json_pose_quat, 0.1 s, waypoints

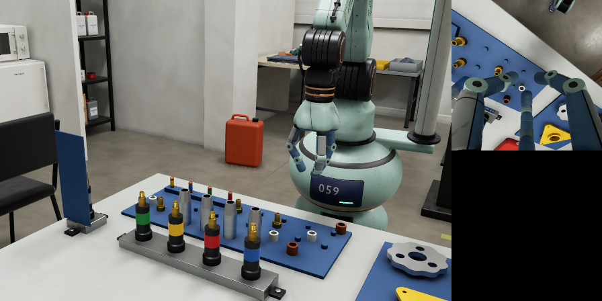R 346 -21 132, 0 -1 -100, 6 100 -1, 26, tips 0 -22 146, 18 10 146, -18 10 146. Base. Camera 1252 136 469, -88 -35 -32, -37 93 2
{"arm": {"position": [0.346, -0.021, 0.132], "rotation": [0.002, -0.031, -1.000, 0.004], "gripper": 0.026, "thumb": [0.000, -0.022, 0.146], "index": [0.018, 0.010, 0.146], "middle": [-0.018, 0.010, 0.146]}, "base": [0.000, 0.000, 0.000]}

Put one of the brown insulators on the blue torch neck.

{"arm": {"position": [0.360, 0.009, 0.101], "rotation": [0.000, 0.000, -1.000, 0.000], "gripper": 0.029, "index": [0.020, 0.011, 0.147], "middle": [-0.020, 0.011, 0.147]}}
